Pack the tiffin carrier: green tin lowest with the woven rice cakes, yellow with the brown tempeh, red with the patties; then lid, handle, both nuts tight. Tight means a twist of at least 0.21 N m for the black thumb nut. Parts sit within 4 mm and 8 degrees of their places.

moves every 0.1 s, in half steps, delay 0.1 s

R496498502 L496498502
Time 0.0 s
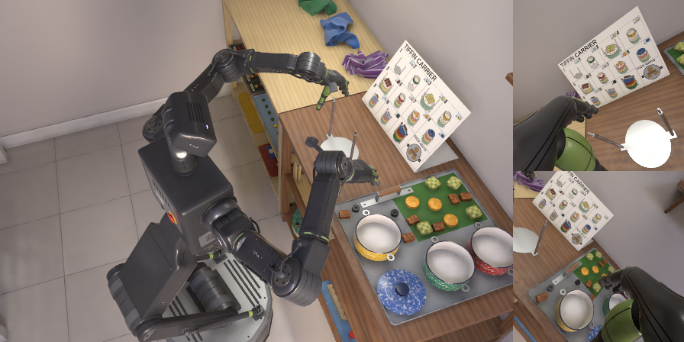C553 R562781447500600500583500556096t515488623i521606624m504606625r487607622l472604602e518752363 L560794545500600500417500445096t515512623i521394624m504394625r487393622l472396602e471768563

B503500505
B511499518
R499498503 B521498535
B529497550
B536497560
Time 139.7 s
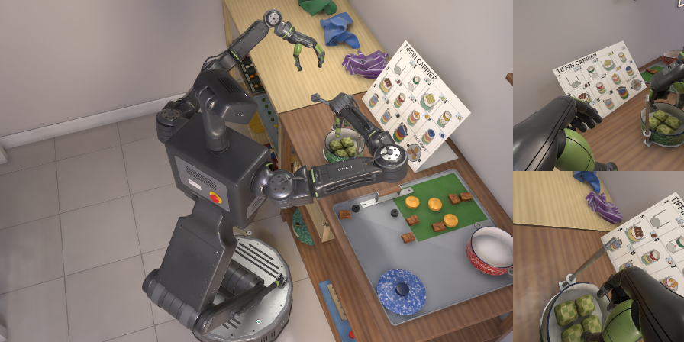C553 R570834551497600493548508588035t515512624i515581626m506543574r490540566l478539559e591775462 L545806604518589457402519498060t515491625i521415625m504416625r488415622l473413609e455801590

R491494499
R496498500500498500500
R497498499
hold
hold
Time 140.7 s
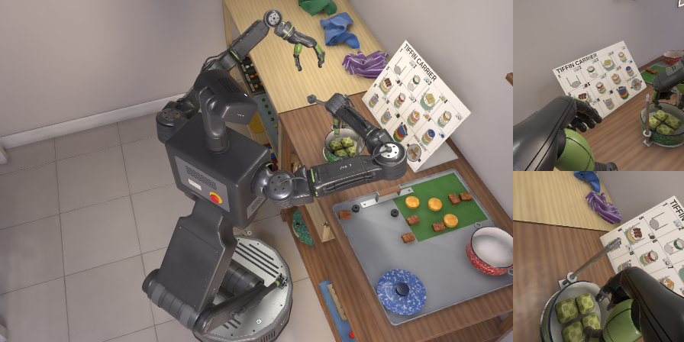C553 R570835550501600490552507585024t515519624i515573626m506543574r490540566l478539559e590774463 L545806604518589457402519498060t515491625i521415625m504416625r488415622l473413609e455801590

R510512487488530483500t500501500i500496500
R512514486488532481500t500506499i500493499m500500498r500500498l500501499
R512512486488532481500t500501500i500500499m500500501r500500501l501500500
R512512486488532481500i500502500m500500501r500500501
R512512488488532483500l500500501
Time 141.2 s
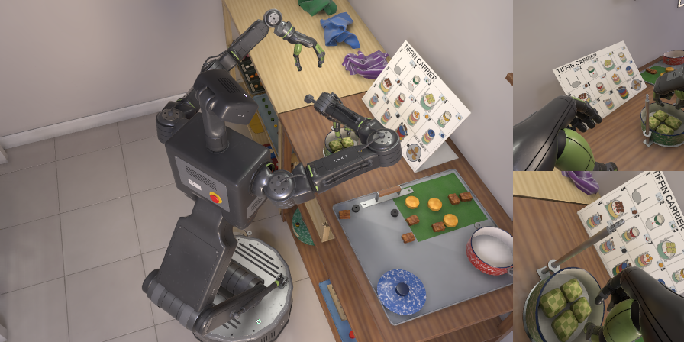C553 R574838546512597479575505566017t515524624i515568625m506543574r490540565l479539559e587771473 L545806604518589457402519498060t515491625i521415625m504416625r488415622l473413609e455801590

R512512488488532483500e482498549
R512514486488532483500e481500547
R511522485491526484500e486510539
R509530481493520488500e492516527
R508540479495512493500
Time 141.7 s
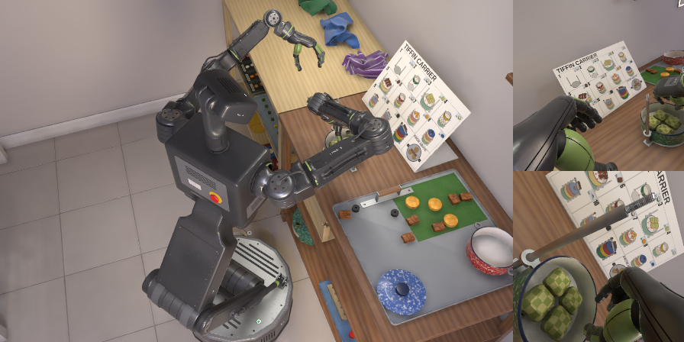C553 R578844543518592466590498543020t515523625i515571626m506543574r490540566l478539560e583772485 L545806604518589457402519498060t515491625i521415625m504416625r488415622l473413609e455801590

R508546477498504496500
R506540482
R502526488500500500500
R501518491
R500514496
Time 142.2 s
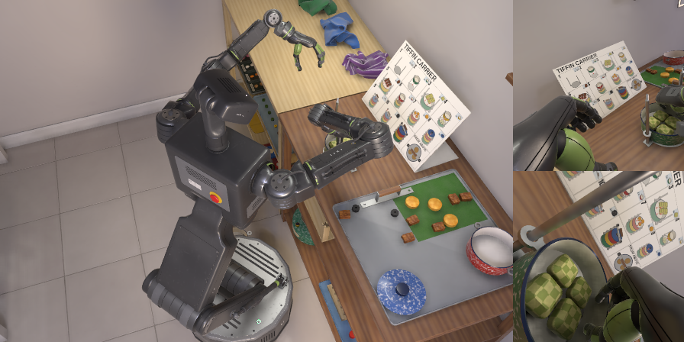C553 R580854538519591464592497539020t515523625i515571626m506543574r490540566l478539560e584778486 L545806604518589457402519498060t515491625i521415625m504416625r488415622l473413609e455801590

R497508499
R497502503
R497498503
R495498504
hold
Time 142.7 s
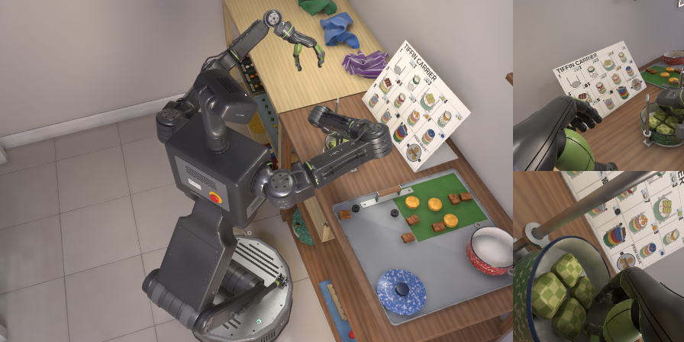C553 R579856539519591464592497539020t515523625i515571626m506543574r490540566l478539560e584779486 L545806604518589457402519498060t515491625i521415625m504416625r488415622l473413609e455801590

hold
hold
R498498501
R499498503
hold
R498496501
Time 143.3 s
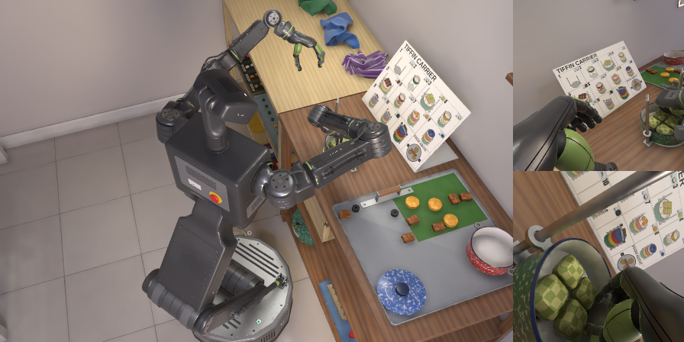C553 R579856540519591464592497539020t515522625i515571626m506543574r490540566l478539560e584779487 L545806604518589457402519498060t515491625i521415625m504416625r488415622l473413609e455801590

hold
hold
R497498499
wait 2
R499488498
R497474499
R495458509e493474503
R492446517
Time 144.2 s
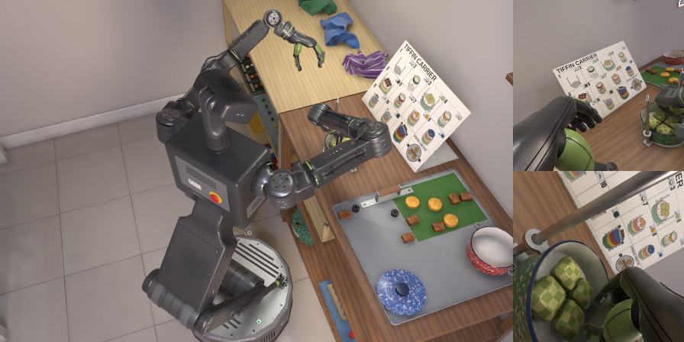C553 R579853540519591464592497539020t515523625i515571626m506543574r490540566l478539560e584778487 L545806604518589457402519498060t515491625i521415625m504416625r488415622l473413609e455801590

R484442518503492503500
R476446515509484507500
R473456507514476512500
R470464502517472514500
R467466499518470516500
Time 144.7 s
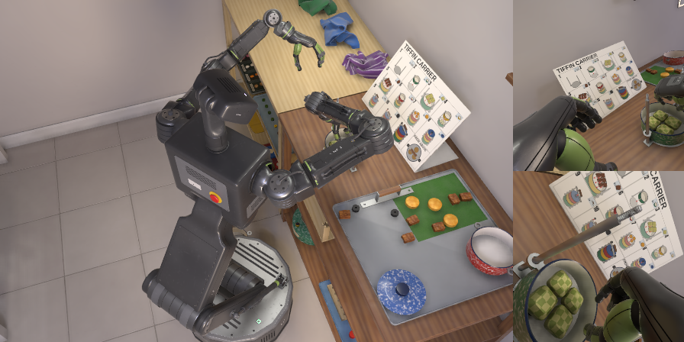C553 R574840544518594471587498549020t515523625i515571626m506543574r490540566l478539560e584771483 L545806604518589457402519498060t515491625i521415625m504416625r488415622l473413609e455801590

R464466498517470514500
R462468492517470514500
R457472481515468515500e512496442
R451476467513466514500
R448478455510466513500
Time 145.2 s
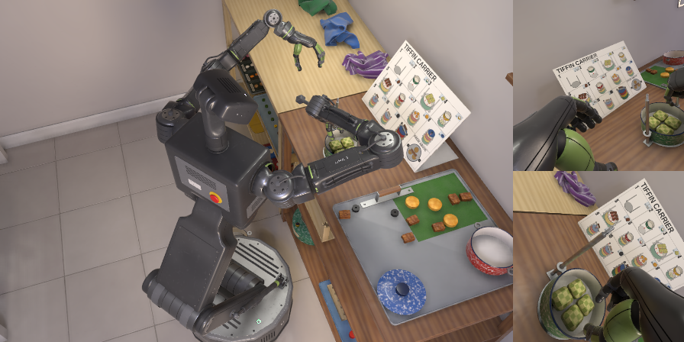C553 R564832543510599490570500572020t515522625i515571626m506543574r490540566l478539560e588769468 L545806604518589457402519498060t515491625i521415625m504416625r488415622l473413609e455801590

R454480448507466512500
R468482442507466512500t500495500i500505500
R502486434505464511500t500483500i500517500
R539488429503466507500t500483500i500517500
R567492434502472506500
